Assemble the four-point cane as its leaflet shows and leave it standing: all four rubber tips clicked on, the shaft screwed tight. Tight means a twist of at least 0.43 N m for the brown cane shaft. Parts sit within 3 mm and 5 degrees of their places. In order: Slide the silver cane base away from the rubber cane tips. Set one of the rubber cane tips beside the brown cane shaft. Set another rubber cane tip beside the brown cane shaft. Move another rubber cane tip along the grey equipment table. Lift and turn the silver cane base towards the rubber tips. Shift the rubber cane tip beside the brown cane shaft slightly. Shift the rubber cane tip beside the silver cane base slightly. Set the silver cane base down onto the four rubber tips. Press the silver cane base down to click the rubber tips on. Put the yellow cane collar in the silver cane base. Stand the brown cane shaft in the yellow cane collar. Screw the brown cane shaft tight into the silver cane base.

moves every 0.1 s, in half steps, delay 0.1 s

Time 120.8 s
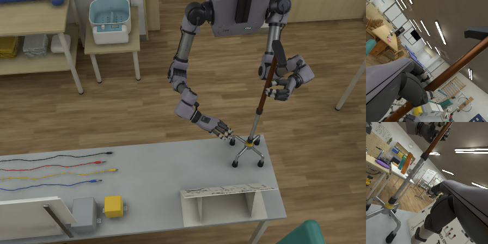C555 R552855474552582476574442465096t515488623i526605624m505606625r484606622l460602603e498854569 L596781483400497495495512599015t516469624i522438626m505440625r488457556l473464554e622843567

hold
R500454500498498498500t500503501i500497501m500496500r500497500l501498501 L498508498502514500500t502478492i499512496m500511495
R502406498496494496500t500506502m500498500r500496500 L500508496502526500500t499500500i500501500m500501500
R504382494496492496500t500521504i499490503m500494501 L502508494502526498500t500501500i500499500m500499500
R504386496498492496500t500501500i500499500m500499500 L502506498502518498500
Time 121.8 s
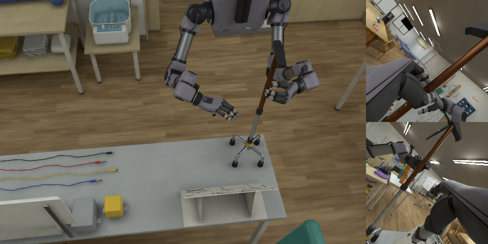C555 R553809473558578477574437476093t515492624i525598627m505602626r484602622l461600604e495838548 L596782483401498513513512598028t516475624i522431625m505433625r488457557l473464555e632840563

R504388496496494494500 Lt499508501i501487499m500486500r500501505l500499504
R504388496496494496500 Li501492499m500491500r500501505
R504386496496492496500 L506500500i500500501m500499500r500501505
R504388496496492496500 L530500496r500501504l500500501
R504386496496494494500 L558504492i500504501m500503501r500501502
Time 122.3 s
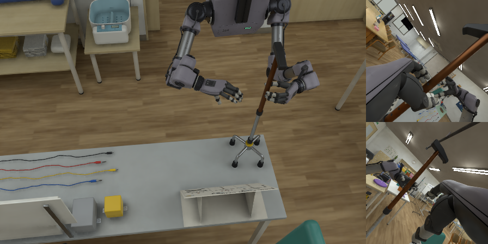C555 R554781472562575478573434483093t515492624i525598627m505602626r484602622l461600604e497826537 L597782483401497513513512598047t515483625i523421625m505421625r489459565l473463559e632840563

R506388496496494494500 L573518489494502492500
R506388496496492496500 L569534488487504487500
R504388494496492496500 L543550487483506481500
R502388494496494496500 L519560489480506475500
R502386496496494496500 L507566490478506471500
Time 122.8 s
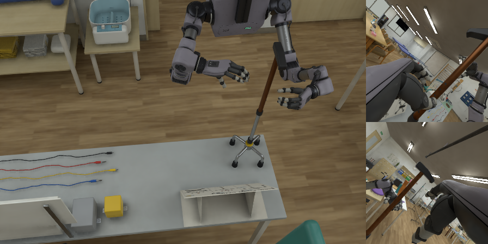C555 R556748470567571479571430491093t515492624i525598627m505602626r484602622l461600604e504799523 L612793480402513516519521596045t515483625i523424626m505423626r489460566l473463559e650838564

R504386496496494496500 L505566490476506471500
R512388495496494494500 L505566490476508471500
R522390497496494494500 L505566490476508471500
R546406499496496496500 L505564490476506471500
R570424500496498498500 L505564492478506471500
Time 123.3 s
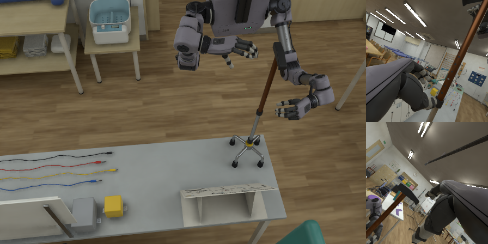C555 R561719470571568482569427497093t515492624i525598627m505602626r484602622l461600604e514771520 L614812477410541516532535588045t515483625i523424626m505423626r489460566l473463559e650836562

R592450502 L506566494478506471500
R606468503498500498500 L505566492476506471500
R610482503 L505566492476508471500
R612486503 L503564492478508471500
R615488505 L503566492478506471500
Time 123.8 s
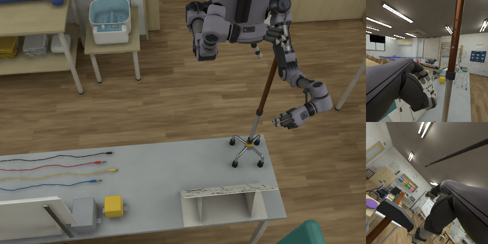C555 R589710470572567482568427499093t515492624i525598627m505602626r484602622l461600604e534761523 L616831475425566510548542577045t515483625i523424626m505423626r489460566l473463559e647836562

R613490505 L503568492476506473500
R606490503 L502572494476506471500
R592490502 L498576496476506471500
R558494502 L490586499476506471500
L486596503478506473500
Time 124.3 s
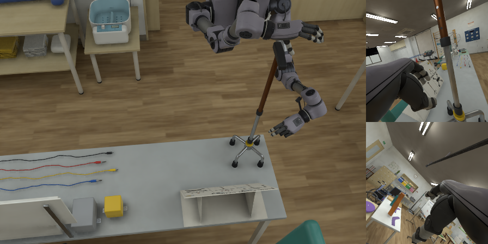C555 R614707471572567481568427499093t515492624i525598627m505602626r484602622l461600604e548754528 L616852473445583498563544564045t515483625i523424626m505423626r489460566l473463559e641840564

L476600505478506475500
L472600508481506477500
R500500498 L471600510483506477500
L469600512485504479500
L471588510485504483500
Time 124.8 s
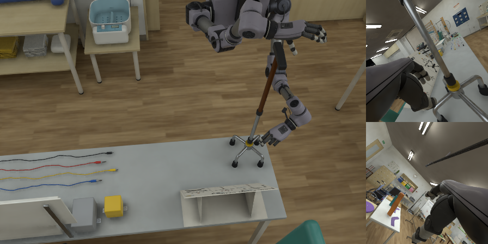C555 R614707471572567481568427499093t515492624i525598627m505602626r484602622l461600604e548754528 L610879474463592485575539553045t515483625i523424626m505423626r489460566l473463559e631847571

L477574509487504485500
L486544505
hold
hold
hold
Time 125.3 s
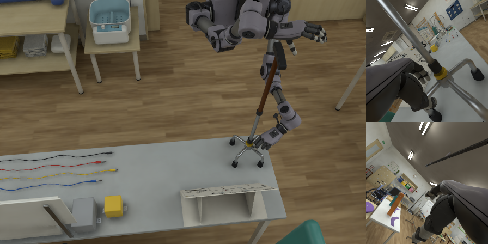C555 R614707471572567481568427499093t515492624i525598627m505602626r484602622l461600604e548754528 L607889475468593480578537550045t515483625i523424626m505423626r489460566l473463559e627849573

Lm500507500
Lm500509502
Lm500517494
Lm500517493
Lm500516492
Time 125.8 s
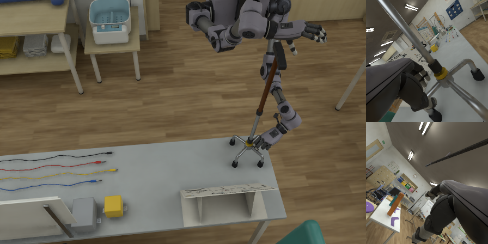C555 R614707471572567481568427499093t515492624i525598627m505602626r484602622l461600604e548754528 L607889475468593480578537550036t515483625i523424626m505441621r489460566l473463559e627849573

Lm500515491
Lm500514490
Lm500513489
Lm500512488
Lm500511488
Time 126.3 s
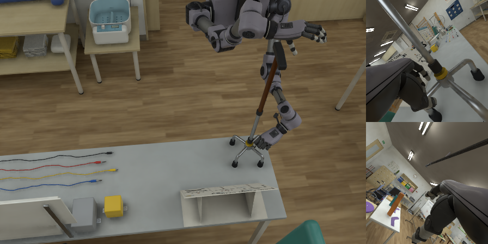C555 R614707471572567481568427499093t515492624i525598627m505602626r484602622l461600604e548754528 L607889475468593480578537550025t515483625i523424626m505463606r489460566l473463559e627849573

Lm500510487
Lm500507488
L498504500m500504490
R498502496 L490518499m500501493
R496506494 L482534497m500500494
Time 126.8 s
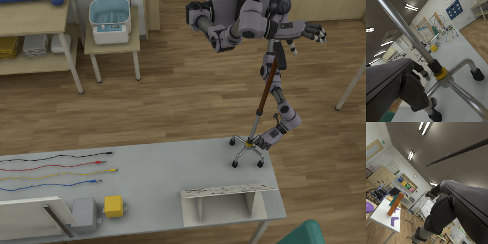C555 R614707471572567481568427499093t515492624i525598627m505602626r484602622l461600604e548754528 L606891475468593481578537550020t515483625i523424626m505473588r489460566l473463559e627848573

R496514496 L478542495498502500500m500499494
R500522498 L478542493m500499495
R502528500 L484536493m500498495
R500528500 L490528497m500498495
R500528500 L494526504m500497496
